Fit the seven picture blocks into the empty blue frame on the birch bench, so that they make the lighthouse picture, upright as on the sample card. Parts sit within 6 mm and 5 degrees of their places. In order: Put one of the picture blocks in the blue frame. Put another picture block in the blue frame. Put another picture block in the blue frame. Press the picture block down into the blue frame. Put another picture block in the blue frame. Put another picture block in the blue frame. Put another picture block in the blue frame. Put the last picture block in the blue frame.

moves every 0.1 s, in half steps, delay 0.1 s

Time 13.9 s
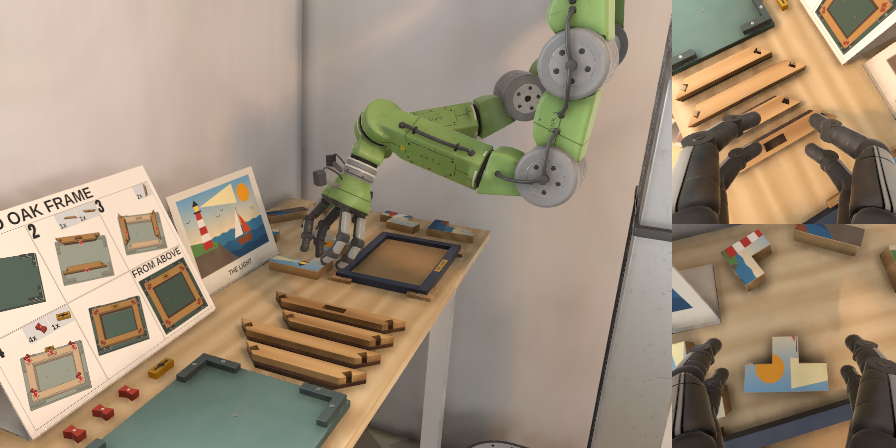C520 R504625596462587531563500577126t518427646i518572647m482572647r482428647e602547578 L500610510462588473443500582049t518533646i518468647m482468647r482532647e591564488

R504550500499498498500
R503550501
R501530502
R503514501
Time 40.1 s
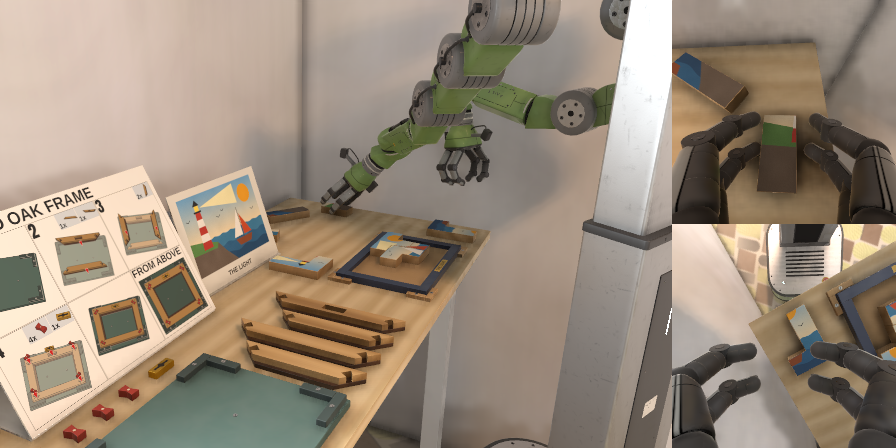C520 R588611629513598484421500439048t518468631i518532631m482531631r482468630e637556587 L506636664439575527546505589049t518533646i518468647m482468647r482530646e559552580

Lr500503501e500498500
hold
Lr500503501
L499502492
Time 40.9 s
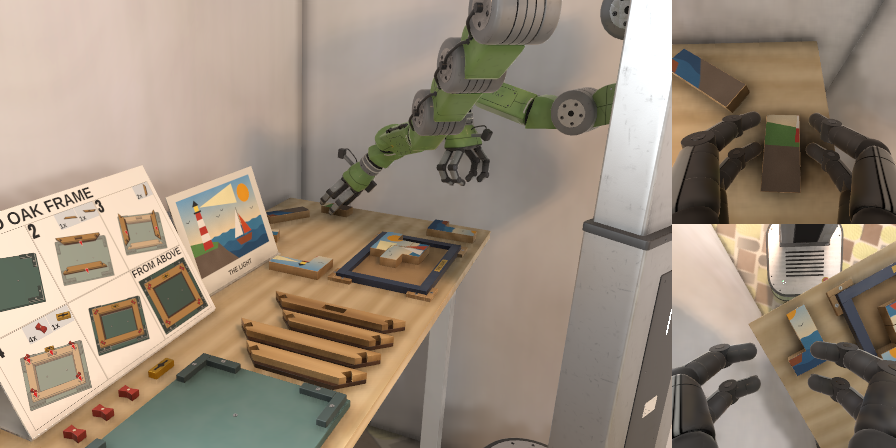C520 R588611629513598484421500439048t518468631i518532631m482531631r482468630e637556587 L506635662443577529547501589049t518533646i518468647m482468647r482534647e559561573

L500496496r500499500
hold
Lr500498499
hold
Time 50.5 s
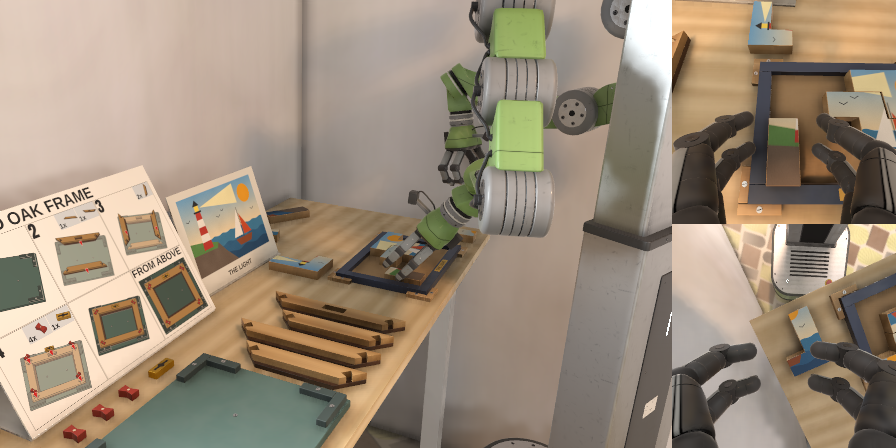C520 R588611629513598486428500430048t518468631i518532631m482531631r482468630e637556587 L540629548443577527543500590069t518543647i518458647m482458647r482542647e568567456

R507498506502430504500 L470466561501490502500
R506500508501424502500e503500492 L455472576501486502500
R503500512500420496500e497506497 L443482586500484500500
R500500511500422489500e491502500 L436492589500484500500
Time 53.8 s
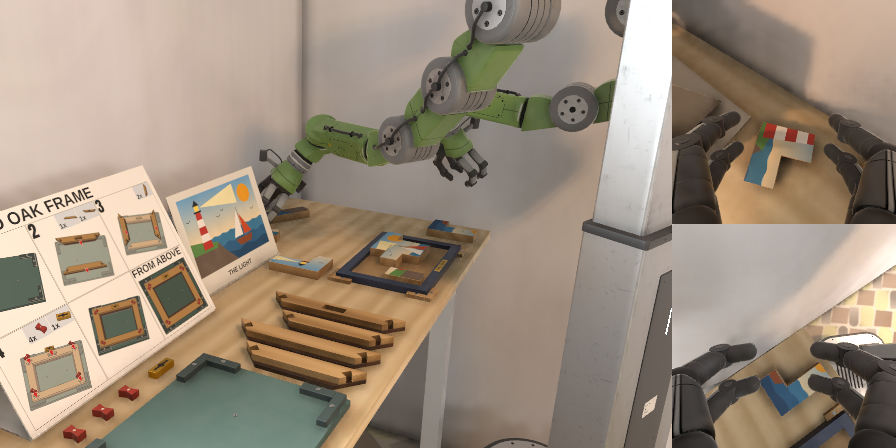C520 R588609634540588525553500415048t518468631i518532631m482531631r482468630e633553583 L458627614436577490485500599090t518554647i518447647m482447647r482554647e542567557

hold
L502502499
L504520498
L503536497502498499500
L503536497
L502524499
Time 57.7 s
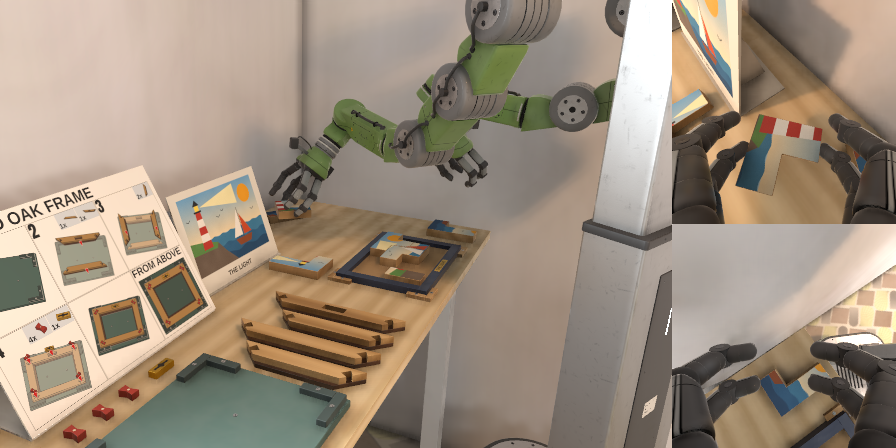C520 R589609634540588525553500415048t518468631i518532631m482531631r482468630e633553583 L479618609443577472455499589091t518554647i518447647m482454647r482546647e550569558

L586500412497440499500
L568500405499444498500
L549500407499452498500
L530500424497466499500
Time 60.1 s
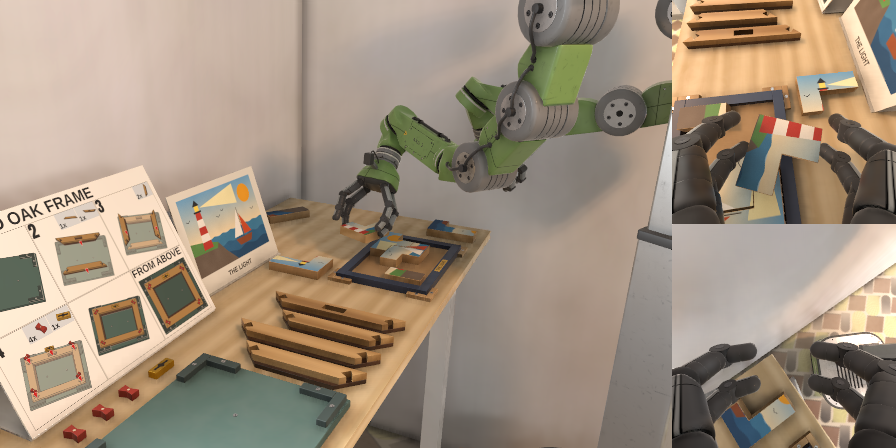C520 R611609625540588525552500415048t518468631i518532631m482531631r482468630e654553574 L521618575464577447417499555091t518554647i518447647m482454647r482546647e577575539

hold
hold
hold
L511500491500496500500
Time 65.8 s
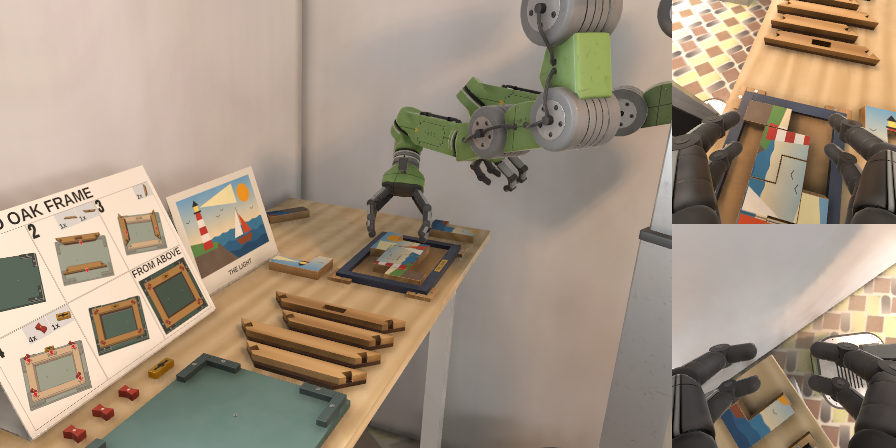C520 R610609625540588525552500415048t518468631i518532631m482531631r482468630e654553574 L539617561486577437402500521091t518554647i518447647m482446647r482554647e581557531

B508511542
B510514553
B511516563
B512518570
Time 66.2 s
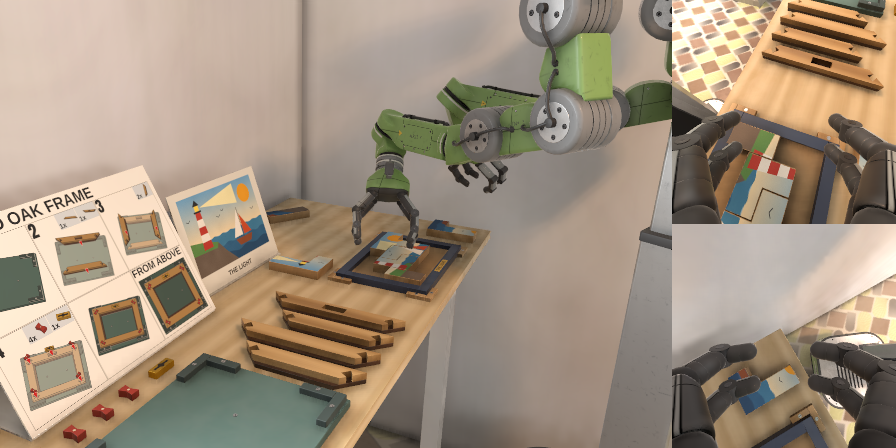C520 R593609621537588529562500421048t518468631i518532631m482531631r482468630e642553574 L529618548493577436400499510091t518554647i518447647m482446647r482554647e575557524

B513519575
B514520578
B514521580
B514521579
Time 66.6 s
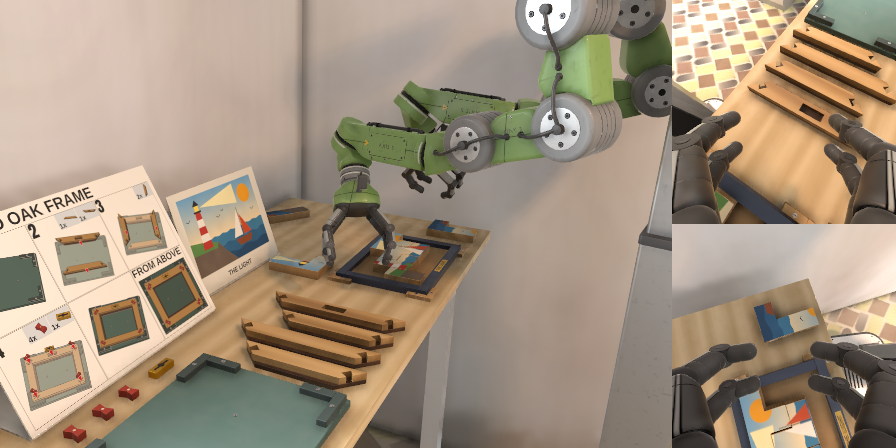C520 R563609606530588536577500436048t518468631i518532631m482531631r482468630e621553571 L516618521507577436401500488091t518554647i518447647m482446647r482554647e566557507

B513520576
B513518571
B511516564
B510514555
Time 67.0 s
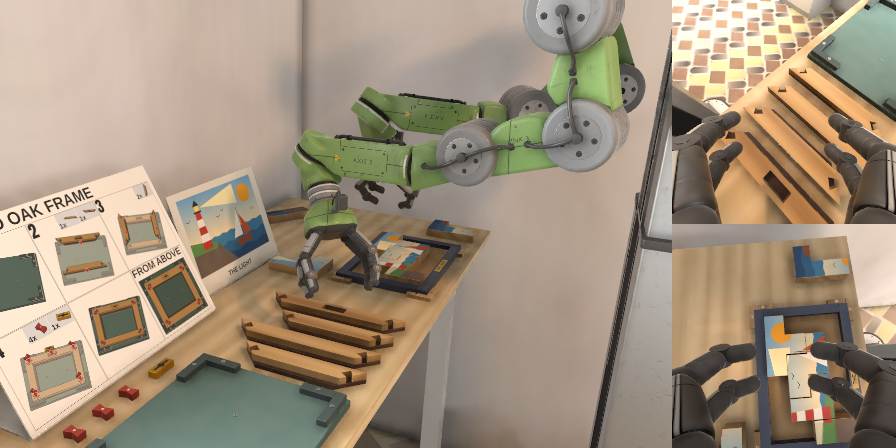C520 R535609584521588542589500455048t518468631i518532631m482531631r482468630e599553563 L508618491521577440406500466091t518554647i518447647m482446647r482554647e560557489

B508512544
B506509533
B504505521
B502502510
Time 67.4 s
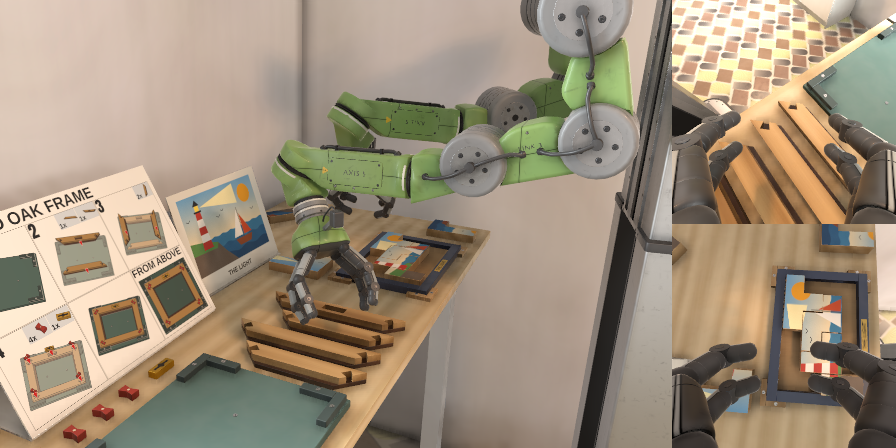C520 R521609568515588545595500468048t518468631i518532631m482531631r482468630e588553556 L507618472529577443411500454091t518554647i518447647m482446647r482554647e559557477

B504501513
B509503528
B515505546
B518506557
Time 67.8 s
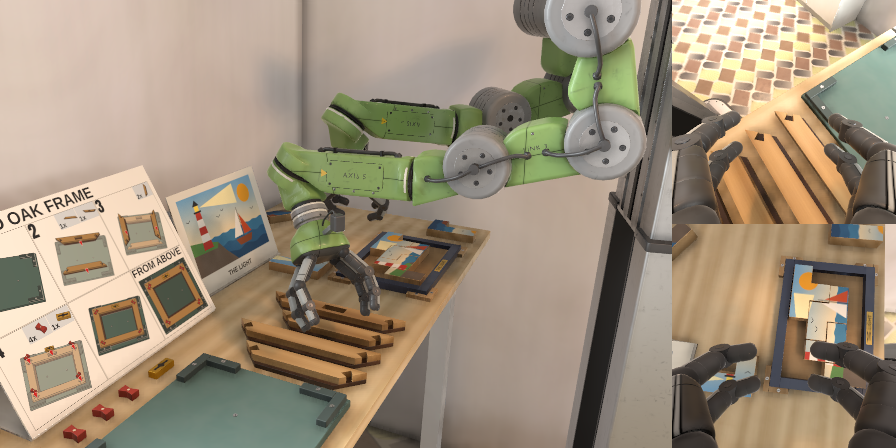C520 R517609563512589545596500473048t518468631i518532631m482531631r482468630e583553554 L508617466532577444414499449091t518554647i518447647m482446647r482554647e558557473

B519507560
B518507555
B514505543
B508502526
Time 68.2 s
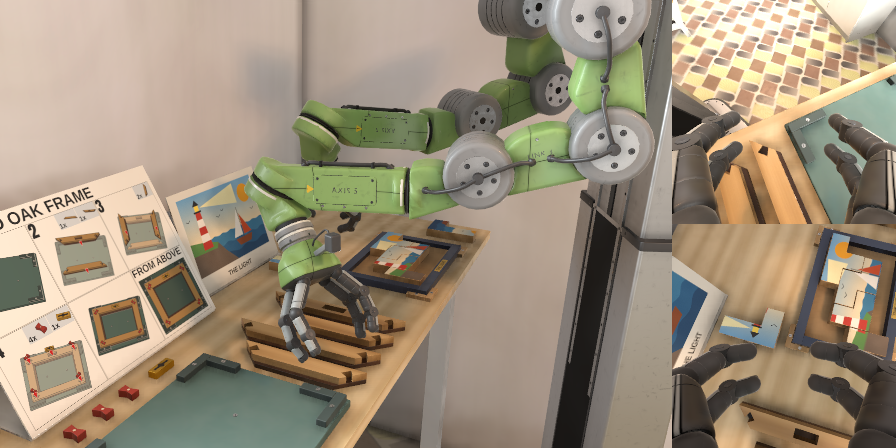C520 R498609541505588547600500490048t518468631i518532631m482531631r482468630e565553545 L507618445542577452424500435091t518554647i518447647m482446647r482554647e557557461

hold
hold
hold
hold
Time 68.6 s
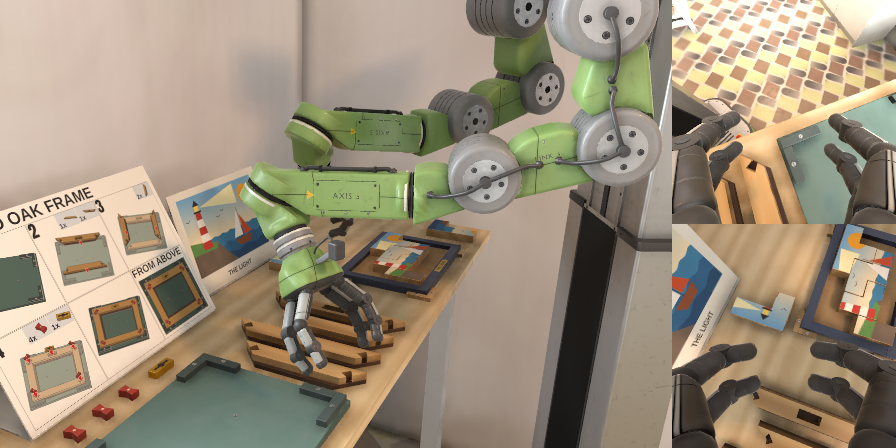C520 R497609538503588547600500493048t518468631i518532631m482531631r482468630e564553544 L509618442543577453426500432091t518554647i518447647m482446647r482554647e557557460

hold
hold
hold
hold
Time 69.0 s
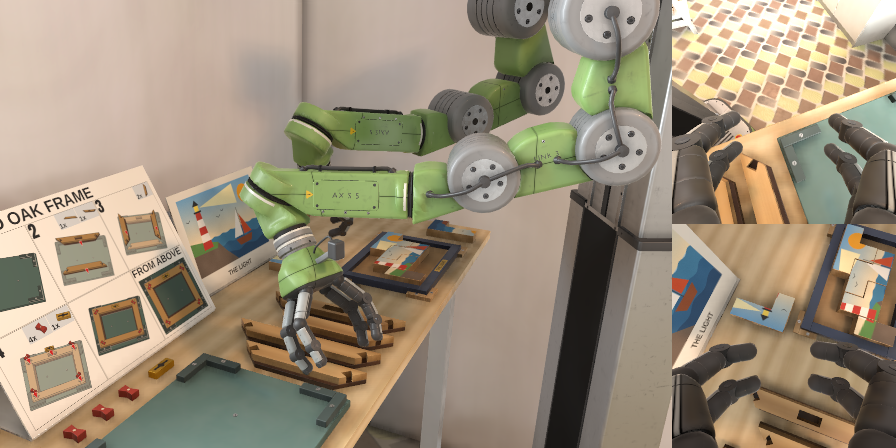C520 R497609538503588547600500493048t518468631i518532631m482531631r482468630e564553544 L508618442543577453426500432091t518554647i518447647m482446647r482554647e557557460

hold
R500500515498510501500 L498490505501508502500
R496502530496520502500 L491484510503520501500e507488506
R493502553494534501500 L485474520503534503500
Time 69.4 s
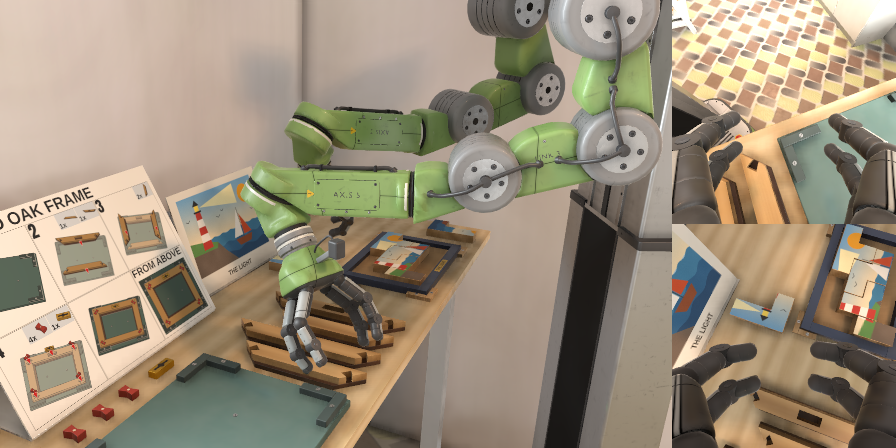C520 R497609539504589546600500491048t518468631i518532631m482531631r482468630e564553544 L508617442542577452425499434091t518554647i518447647m482446647r482554647e557557460

R490502576490544502500 L477468527503548503500
R487504600488546503500 L470466532506560504500
R483502612487544506500 L468468536508566503500
R484500618488538507500 L467472538510570502500
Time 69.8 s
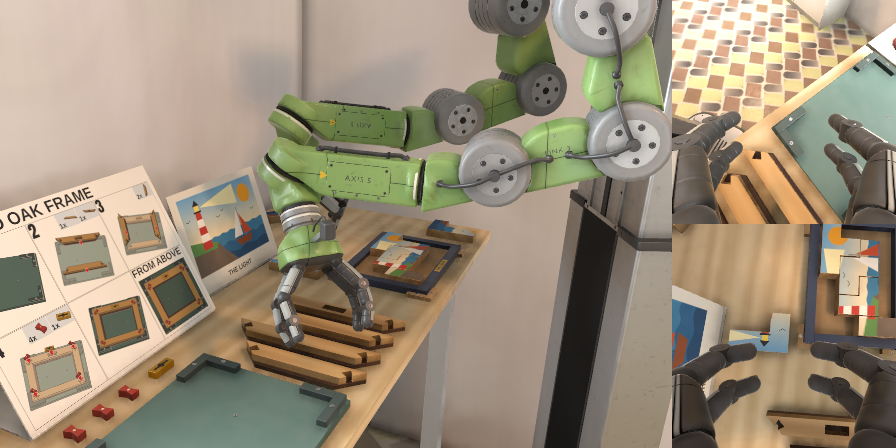C520 R495610554515591537593500463048t518468631i518532631m482531631r482468630e560553548 L502611447523580444408500462091t518554647i518447647m482446647r482554647e563556462

R483500621489532509500 L464474537509570500500
R480500620489526509500 L464472537509570500500
R480500620489524509500 L462470538509570500500
R480500620491522510500 L462468538510570498500
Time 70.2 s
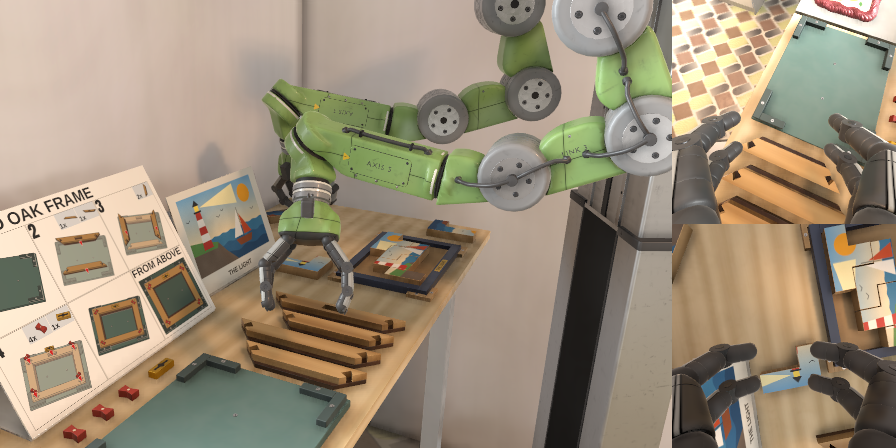C520 R490611582518596522580499439048t518468631i518532631m482531631r482468630e554555559 L493605456490584447402500518091t518554647i518447647m482446647r482554647e571558462

R480500620492520512500 L464468537509568496500
R481500622492518512500 L466468537507564497500
R480498620490518513500 L472474530506556498500
R477498617490518513500 L479480522504542498500e501504497
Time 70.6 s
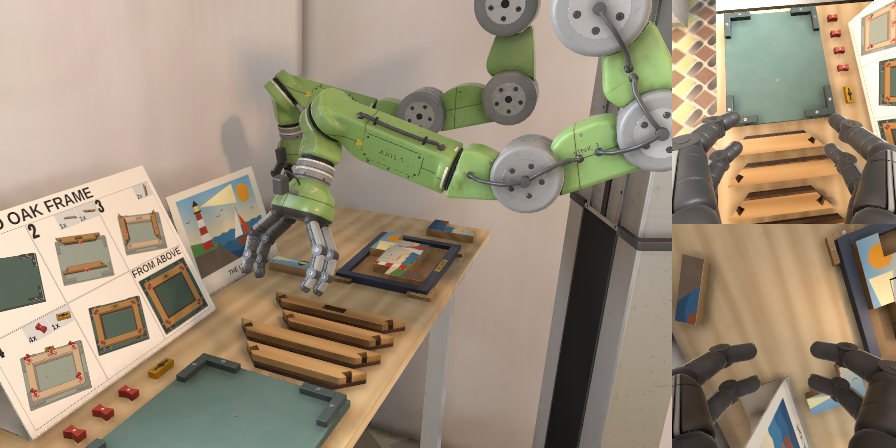C520 R486611607514598512569499428048t518468631i518532631m482532631r482468630e547554571 L484598465470587461422500562091t518554647i518447647m482446647r482554647e574557461

R473500614492516512500e459480570 L487486515504526498500e497504499
R467506610493516514500 L494492507502512499500
R462510604493516514500
R467522595495514513500
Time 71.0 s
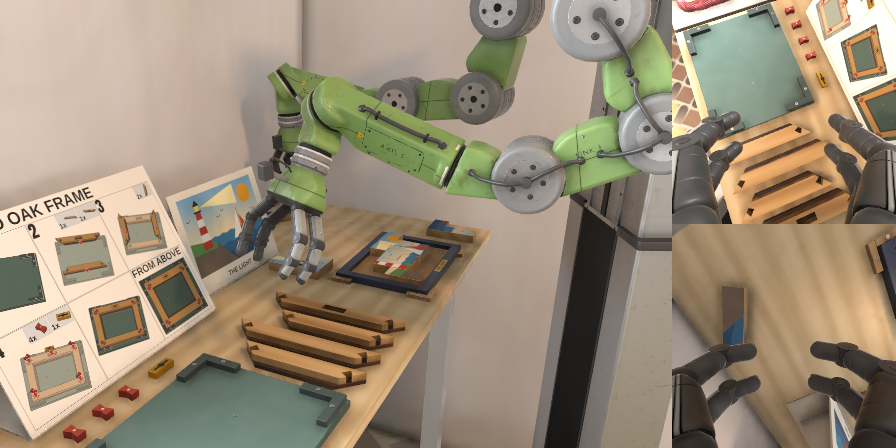C520 R480613631507600503559499420048t518468631i518532631m482532631r482468630e538550587 L481596468465588468433500574091t518554647i518447647m482446647r482554647e574557460

R473526584497510512500 L503500497
R484524559498508510500
R490516537
R496508515502502504500
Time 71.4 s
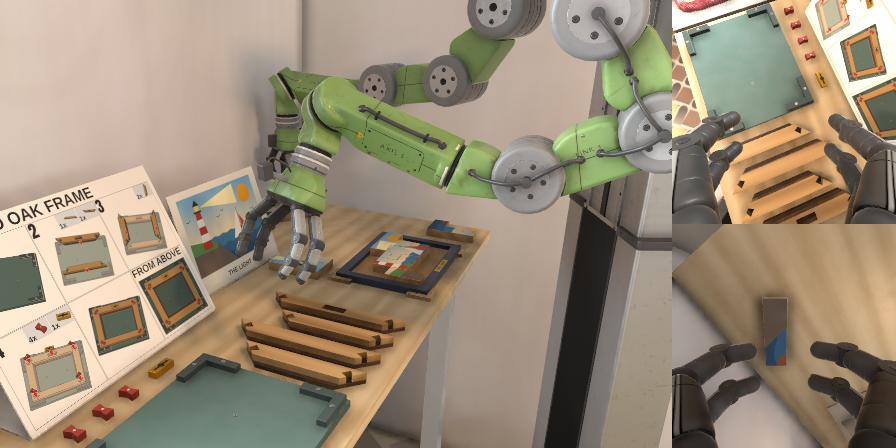C520 R475618646502600499554498416048t518468631i518532631m482532631r482468630e533546597 L481596468465588468433500574091t518554647i518447647m482446647r482554647e574557460

hold
R500498496
hold
hold
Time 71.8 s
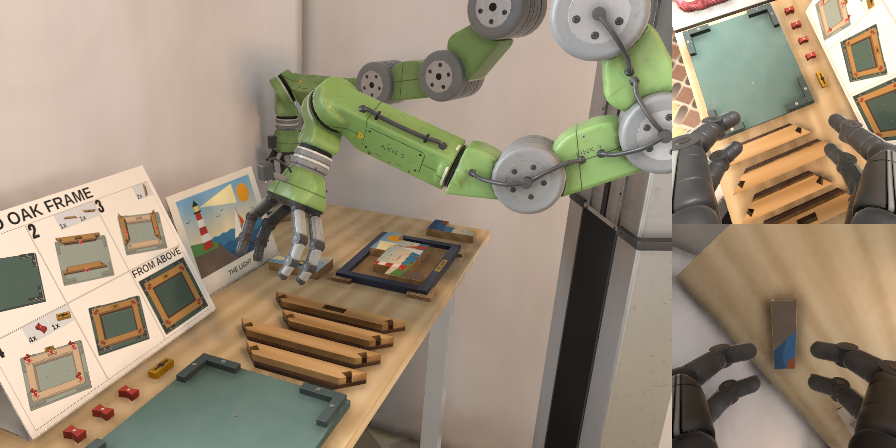C520 R474619648500600499553499415048t518468631i518532631m482532631r482468630e532545598 L481596468465588468433500574091t518554647i518447647m482446647r482554647e574557460

hold
hold
R500498496 L501500497
hold
L503500497
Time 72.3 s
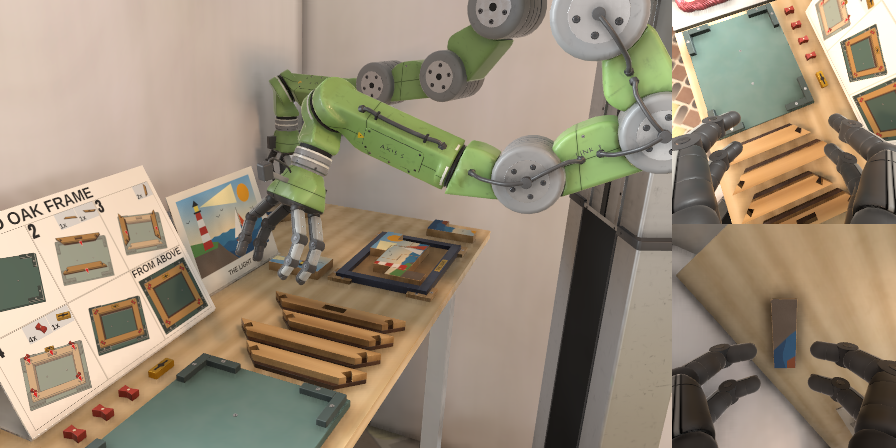C520 R474619648500600500553500415048t518468631i518532631m482532631r482468630e532545598 L481596468465588468433500574091t518554647i518447647m482446647r482554647e574558460

hold
hold
R503502497 L502504499
R503516497e500516500 L502516499e498520501
R503532497e500534500 L501534497e498538501
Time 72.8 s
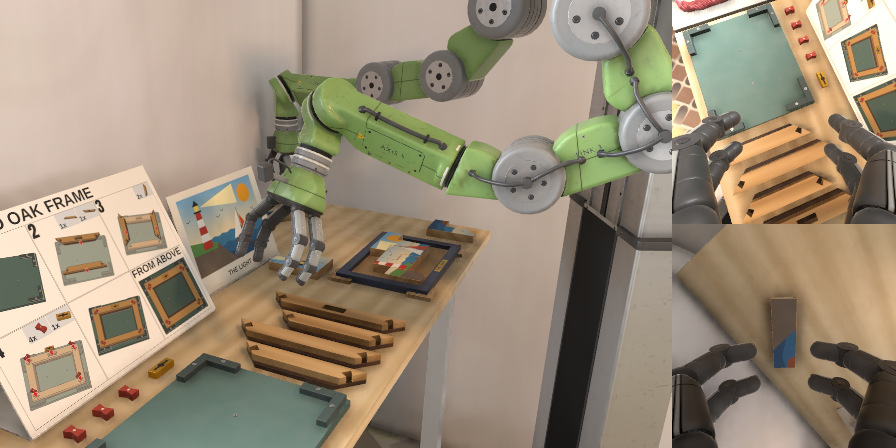C520 R474619648500600500553500415048t518468631i518532631m482532631r482468630e532545598 L481597468465588468433500574091t518554647i518447647m482446647r482554647e574558460

R504544498e500546500 L503546497e498548501
R500544500e500546500 L501548497e498548501
R502542499e500546500 L502542499e498546501
R502528499e500534500 L504530498e498534501
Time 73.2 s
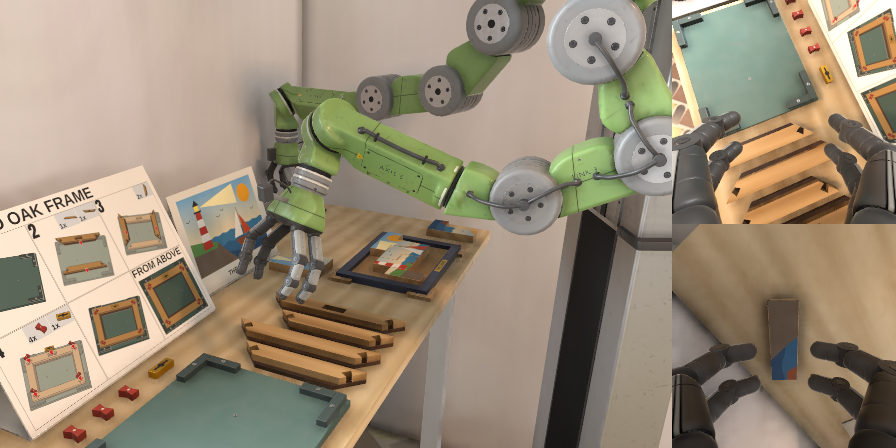C520 R474630648500600500553499415048t518468631i518532631m482532631r482468630e532556598 L481607468465588468433500574091t518554647i518447647m482446647r482554647e574569460

Re500514500 L504512498
hold
hold
R503500497
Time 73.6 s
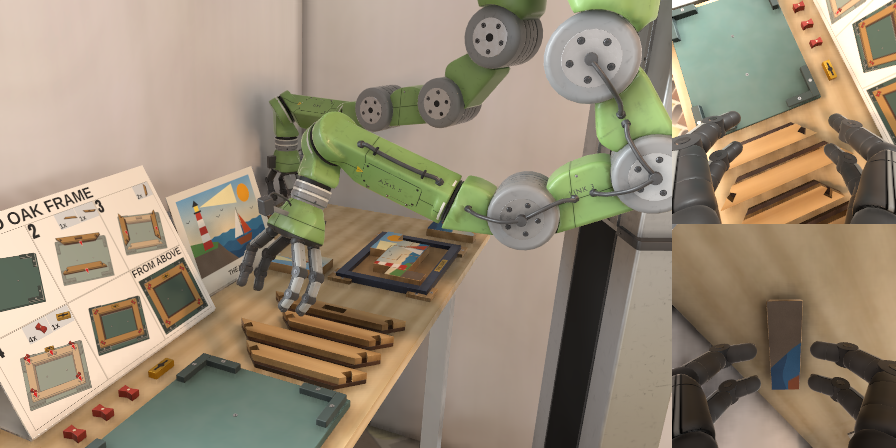C520 R474632648500600500553500415048t518468631i518532631m482532631r482468630e532558598 L481609468465588468433500574091t518554647i518447647m482446647r482554647e574571460

hold
R501502497
R501518497501502502500
R501532497
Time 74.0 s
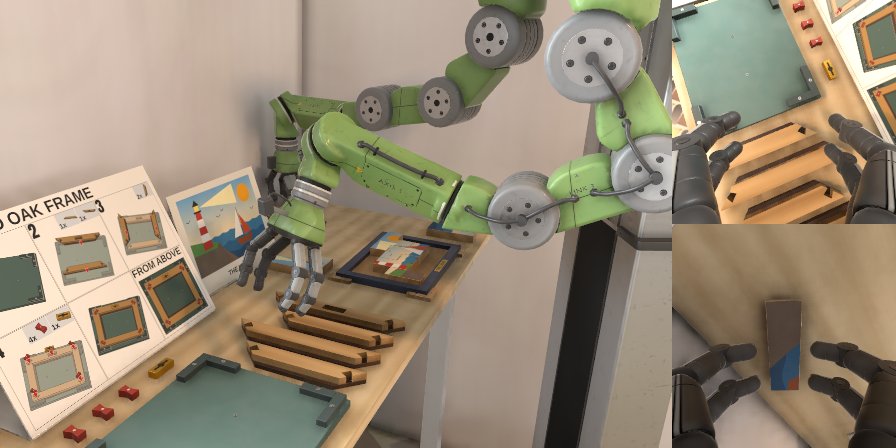C520 R474633648500600500553499415048t518468631i518532631m482532631r482468630e532558598 L481609468465588468433500574091t518554647i518447647m482446647r482554647e574571460

R501534497
R499524498
R501512497
hold
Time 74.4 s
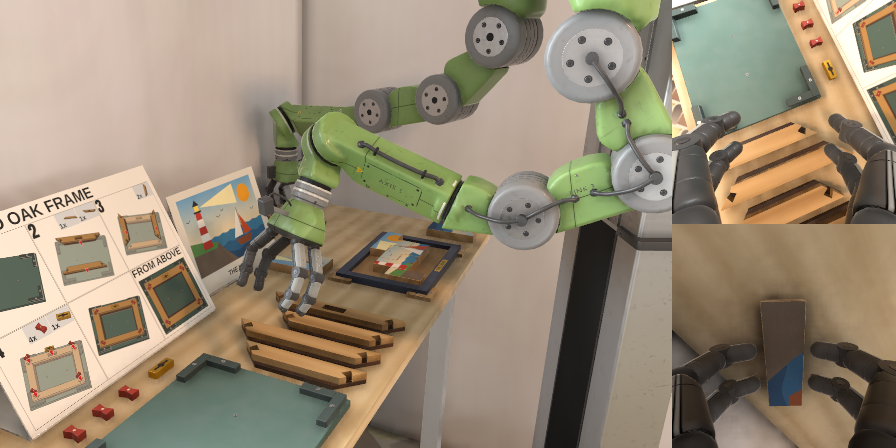C520 R473640648500600500552500415048t518468631i518532631m482532631r482468630e531560599 L481609468465588468433500574091t518554647i518447647m482446647r482554647e574571460

R504498498
hold
hold
Ri500499500m500499500
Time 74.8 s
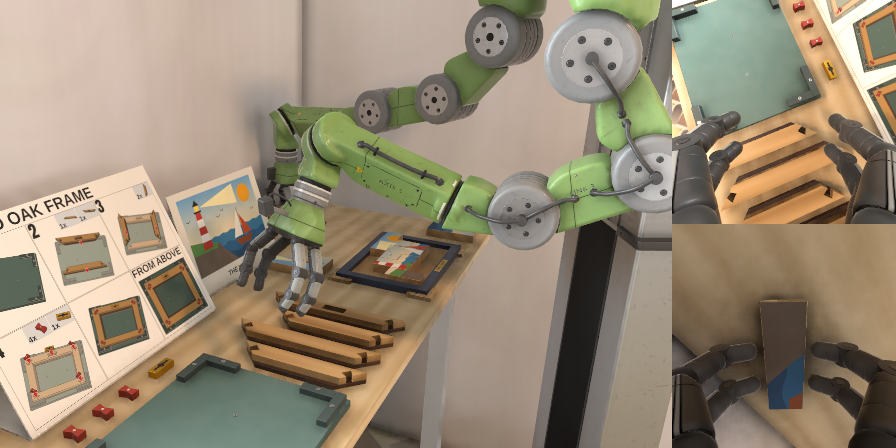C520 R474640648500600500552500415048t518468631i518532631m482531631r482468630e531560599 L481609468465588468433500574091t518554647i518447647m482446647r482554647e574571460

Rt500506500i500494500m500494500r500506500
Rt500511500i500488500m500488500r500512500
Ri500488500r500512500
Rt500504500i500495500m500495500r500505500
Rt500502498i500493496m500492496r500507497
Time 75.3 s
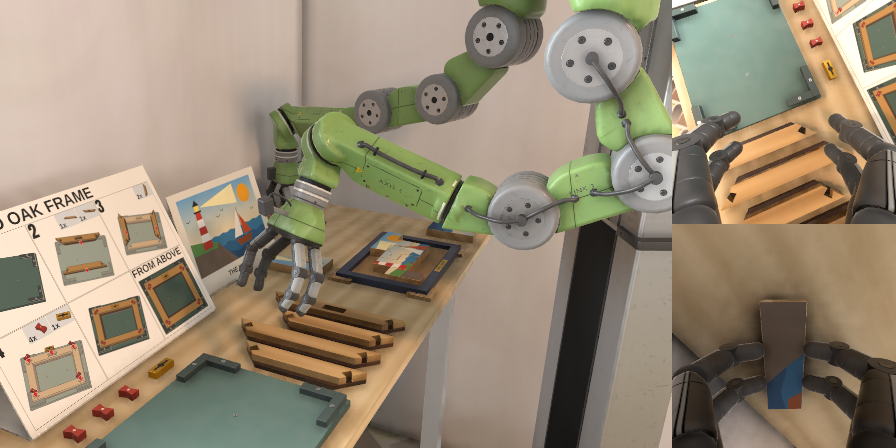C520 R473640648500600500552500415035t518475632i518526632m482525632r482475632e531560599 L481609468465588468433500574091t518554647i518447647m482446647r482554647e574571460

Rt500511494i500480489m500480489r500519490
Rt500518489i500471481m500471481r500529481
Rt500519489i500471482m500470481r500530481
Rm500471482
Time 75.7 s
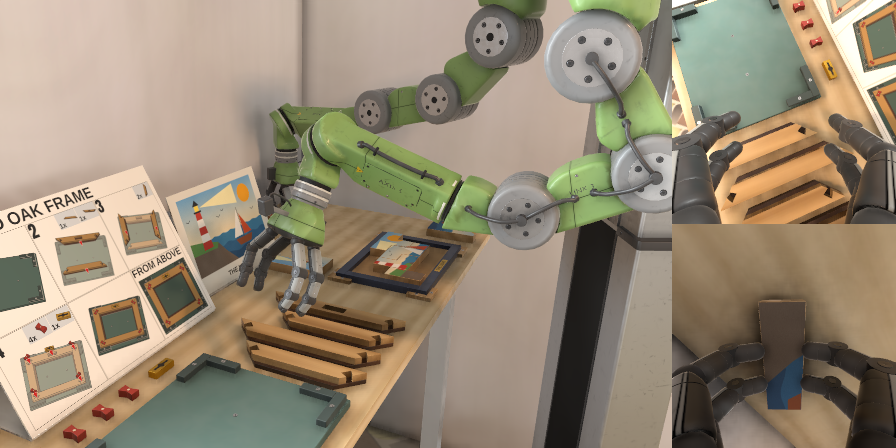C520 R474640648500600500552500415033t518475631i518524630m482524630r482475630e531560599 L481609468465588468433500574091t518554647i518447647m482446647r482554647e574571460

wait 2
R503488497
R503478497
R502462499
R502450499
R502442499
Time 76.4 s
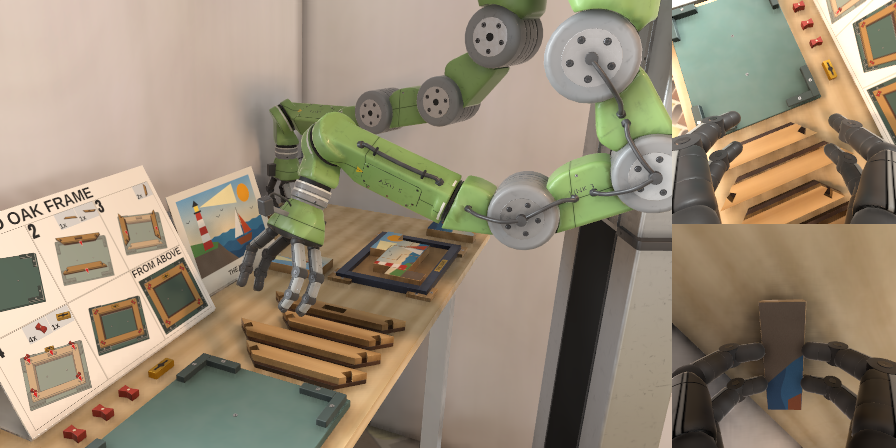C520 R474636648500600500552500415033t518475631i518524630m482524630r482475630e532560598 L481609468465588468433500574091t518554647i518447647m482446647r482554647e574571460

R503444497
R503456497
R503472497
R502486499
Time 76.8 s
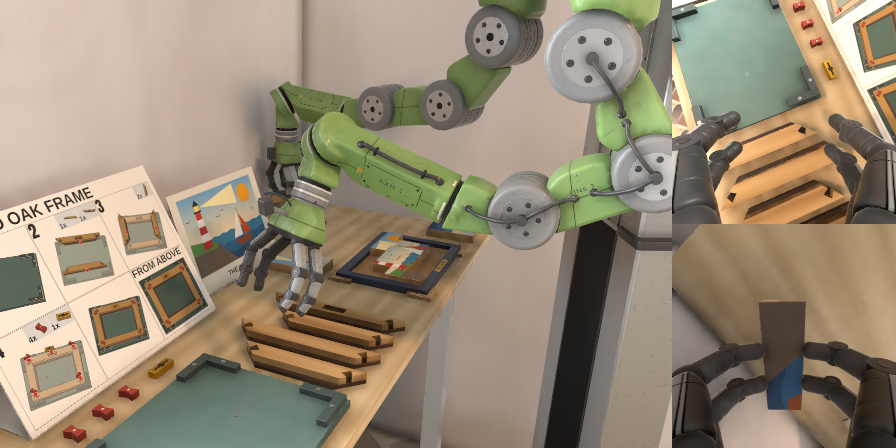C520 R474625647499600500552500415033t518475631i518524630m482524630r482475630e533557597 L481609468465588468433500574091t518554647i518447647m482446647r482554647e574571460

hold
hold
hold
R515496494500510500500
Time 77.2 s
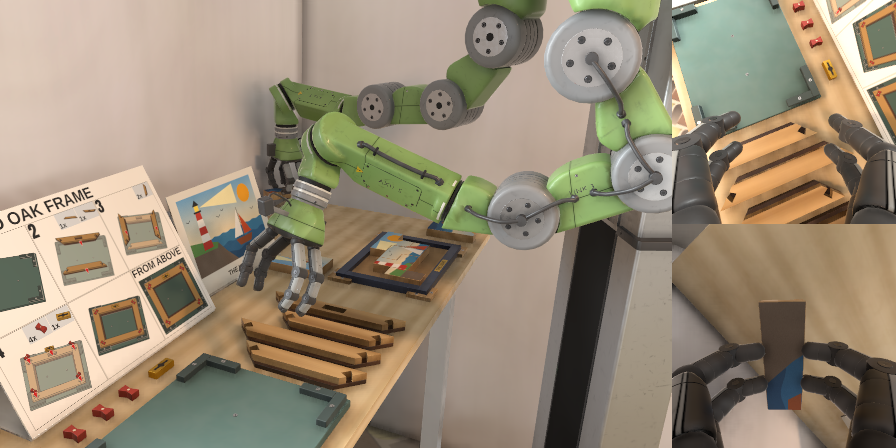C520 R473624648500600500552500415033t518475631i518524630m482524630r482475630e533557597 L481609468465588468433500574091t518554647i518447647m482446647r482554647e574571460

R529496492500522500500
R549498487500538500500
R567498484500554500500
R582498478500566500500
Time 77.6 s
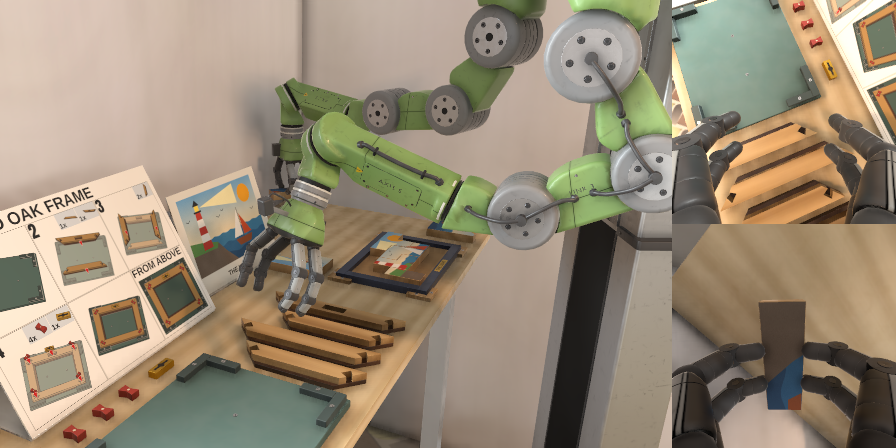C520 R481624646499600500534500406033t518475631i518524630m482524630r482475630e540563593 L481609468465588468433500574091t518554647i518447647m482446647r482554647e574571460

R588498477499572498500
R584498479497570499500
R575500483497564499500e549522472
R557500486499548498500e536512478 Le500498500
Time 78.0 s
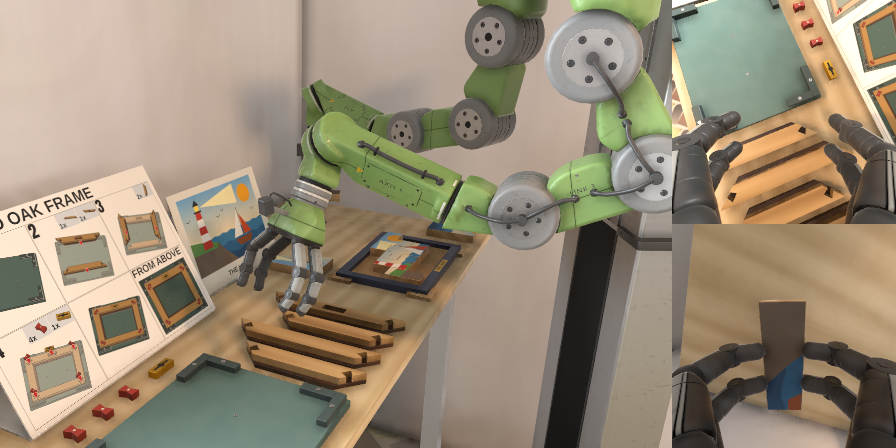C520 R496624642499600501490500400033t518475631i518524630m482524630r482475630e551570587 L481609468465588468433500574091t518554647i518447647m482446647r482554647e574571460

R537500490499530498500
R519500494499516498500
hold
R504498498499500498500
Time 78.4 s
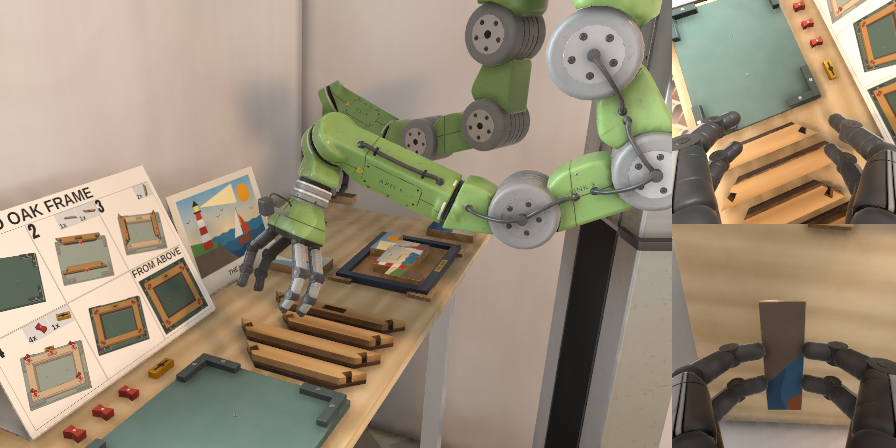C520 R504624640499600501465500406033t518475631i518524630m482524630r482475630e556572584 L481610468465588468433500574091t518554647i518447647m482446647r482554647e574571460

hold
hold
B500501500
B501507500
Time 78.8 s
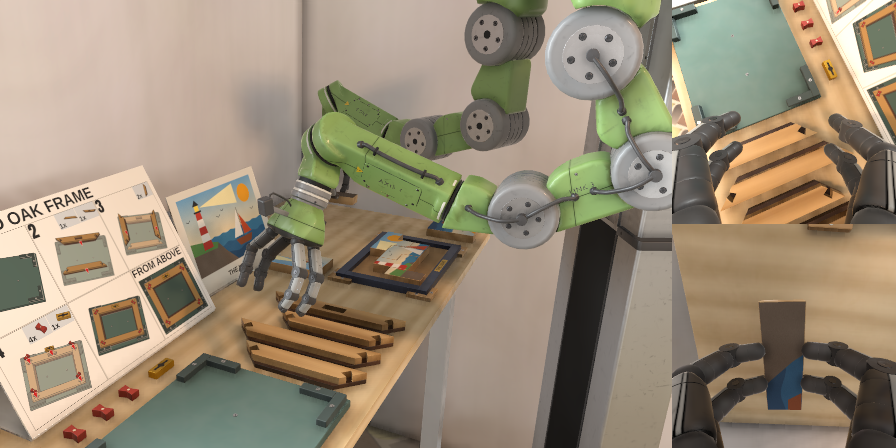C520 R505624640500600500465500406033t518475631i518524630m482524630r482475630e556572584 L481609468465588468433500574091t518554647i518447647m482446647r482554647e574571460

B502518501
B503532502
Rt500519488i500471484m500471483r500529481 B504544503
B504554504
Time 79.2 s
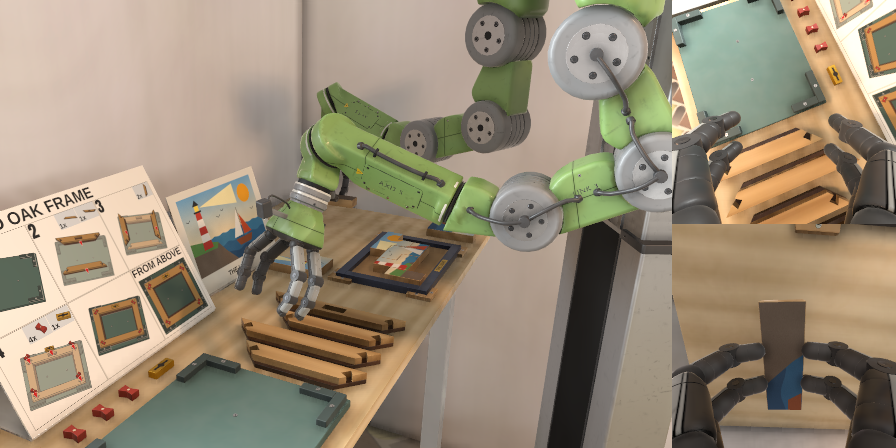C520 R504625634500600499466499406033t518475631i518524630m482524630r482475630e556572576 L481609462465588467433501574091t518554647i518447647m482446647r482554647e573571453

B505561504
B506565504
B506565504
B505562505
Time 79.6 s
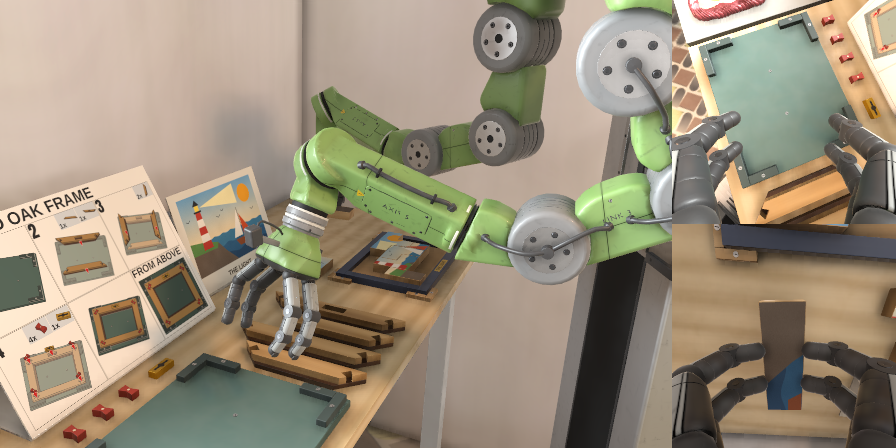C520 R501624607500600500467500406033t518476631i518524630m482524630r482476630e554572551 L480610434465588468432500573091t518554647i518447647m482446647r482554647e573571428

B505556504
B504548503
B503537502
B502525502
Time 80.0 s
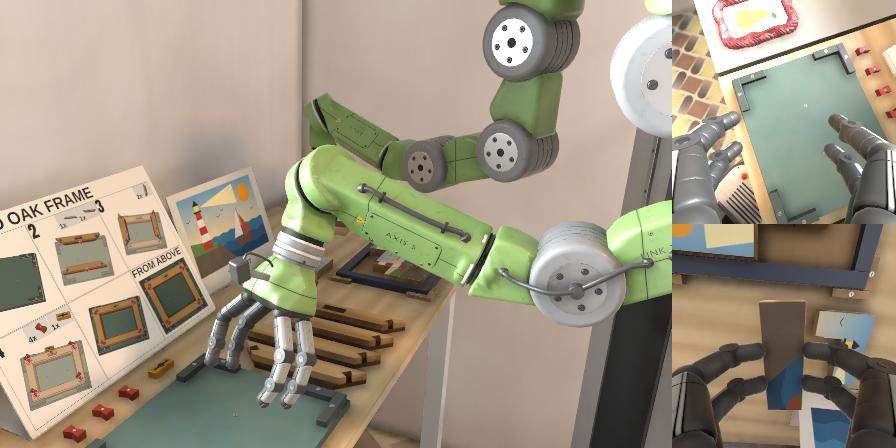C520 R499624581500600500468500405033t518476631i518524630m482524630r482476630e552572527 L480610408466588468431500573091t518554647i518447647m482446647r482554647e572571404

hold
hold
hold
hold
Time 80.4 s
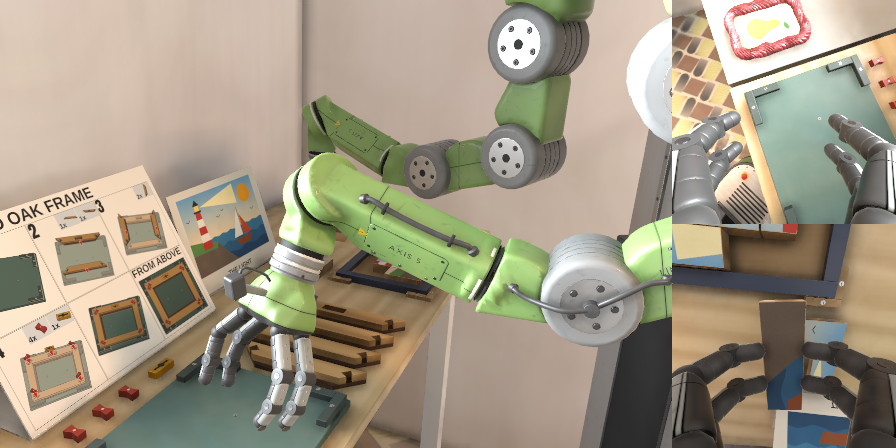C520 R498624575500600500468500405033t518476631i518524630m482524630r482476630e552572521 L480609402466588467431500572091t518554647i518447647m482446647r482554647e572571398

hold
hold
R512494493500508500500
R525500493500520500500
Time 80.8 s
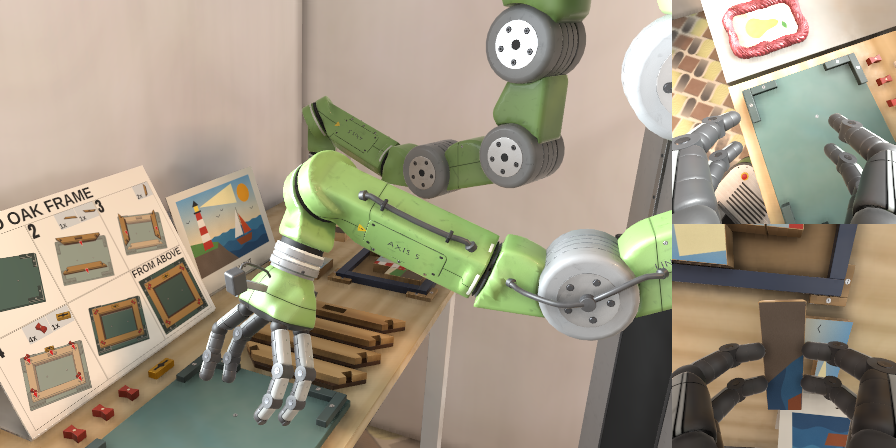C520 R498624576500600500468500405033t518476631i518524630m482524630r482476630e552572521 L480609403466588467431500572091t518554647i518447647m482446647r482554647e573571398

R544502492500534500500
R559502490500548500500
R573502483500560500500
R583502479500568500500
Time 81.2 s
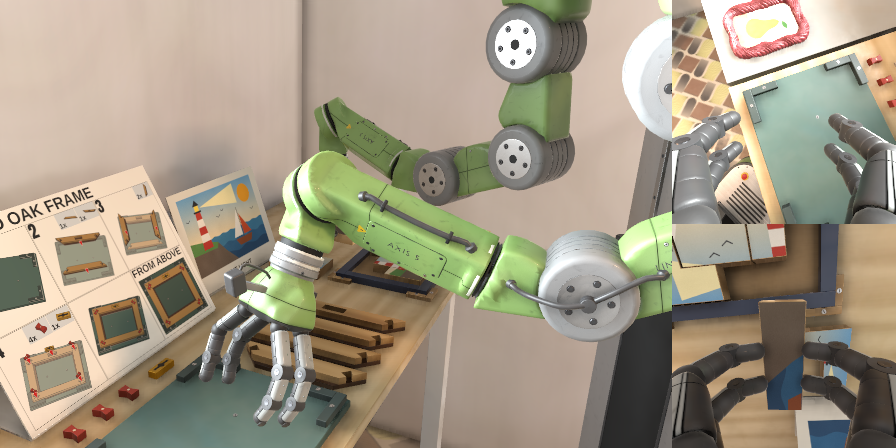C520 R508625574500600500442500418033t518476631i518524630m482524630r482476630e560576515 L480609403466588467431500572091t518554647i518447647m482446647r482554647e572571398

R587502480500572500500
R585504480499572498500
R586504482499570498500
R586504482499570498500
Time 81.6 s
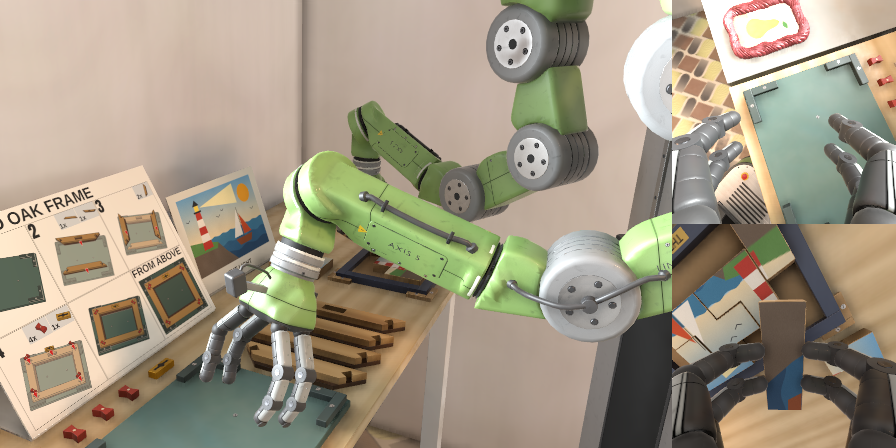C520 R524625570499600501412500452033t518476631i518524630m482524630r482476630e568580508 L480609402466588467431500572091t518554647i518447647m482446647r482554647e572571398

R585504480499572498500
R585504480499572498500
R583508481498568501500
R578510484500564500500
